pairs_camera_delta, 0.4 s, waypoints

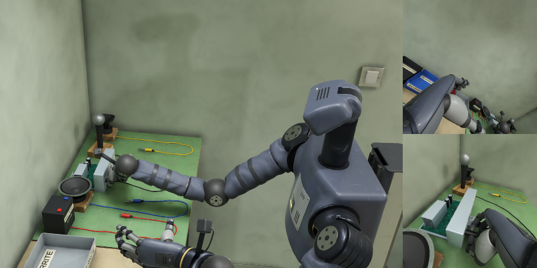R -337 178 1796, -50 70 51, 16 -51 85, 0, tips 13 37 105, 18 59 108, 7 45 63, -10 43 56, -22 42 51. L -127 213 1135, -31 -35 88, 95 -12 29, 96, tips 15 12 123, 21 -106 124, 4 -106 125, -13 -107 122, -28 -104 102. Base. Camera 1128, 5 -85 -52

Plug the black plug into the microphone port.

R: position x=+5 y=-3 z=+1 rotation rx=+0.0 ry=-0.3 rz=-0.1 thumb thumb_x=+8 thumb_y=+28 thumb_z=-23 index index_x=+7 index_y=-29 index_z=-25 middle middle_x=+0 middle_y=+0 middle_z=+0 ring ring_x=+0 ring_y=+0 ring_z=+0 little little_x=+1 little_y=-1 little_z=+0 | L: position x=-1 y=+0 z=+1 rotation rx=+0.0 ry=+0.0 rz=+0.0 | base forward=+0 left=+0 turn_left=+0.0
